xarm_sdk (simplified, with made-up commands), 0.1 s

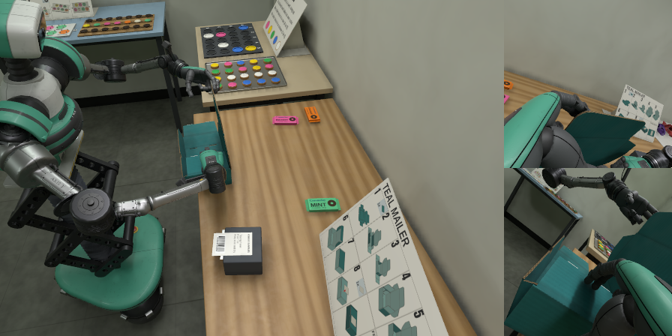R 531 -121 884, -3 46 -89, -6 89 46, 75, tips 15 1 124, 24 91 126, 7 91 125, -10 40 66, -21 39 59. L 549 75 1076, 7 -95 -32, -99 -4 -11, 70, tips 15 -4 124, 23 -90 125, 6 -90 125, -10 -40 66, -22 -39 59. Base. Camera 573 -974 1706, 10 71 -70, 99 -16 -3
right.set_servo_cartesian([530.9, -120.7, 883.7, 152.6, 0.2, -176.4])
right.set_gripper_position(662)
right.move_thumb(14.7, 1.3, 124.1)
right.move_index(23.7, 91.5, 125.7)
right.move_middle(6.8, 90.7, 125.4)
right.move_ring(-9.8, 40.3, 65.8)
right.move_little(-21.4, 39.3, 59.4)
left.set_servo_cartesian([548.6, 74.8, 1075.9, -161.6, -70.6, -105.0])
left.set_gripper_position(624)
left.move_thumb(15.3, -4.3, 124.2)
left.move_index(23.5, -89.7, 125.3)
left.move_middle(6.0, -89.7, 124.9)
left.move_ring(-9.7, -40.1, 66.3)
left.move_little(-21.6, -39.2, 59.4)
base.move(0.0, 0.0, 0.0)

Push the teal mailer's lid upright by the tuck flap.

right.set_servo_cartesian([531.1, -120.1, 882.9, 152.8, 0.2, -176.5])
right.set_gripper_position(665)
right.move_thumb(14.9, 2.0, 123.7)
right.move_index(23.7, 91.4, 125.7)
right.move_middle(5.6, 91.5, 125.2)
right.move_little(-20.9, 39.1, 59.0)
left.set_servo_cartesian([549.0, 75.0, 1075.8, -161.5, -70.6, -105.0])
left.set_gripper_position(619)
left.move_thumb(15.4, -4.3, 123.8)
left.move_index(24.4, -88.8, 125.3)
left.move_ring(-9.7, -40.2, 66.4)
left.move_little(-21.3, -39.2, 58.6)
base.move(-0.1, 0.0, 0.0)
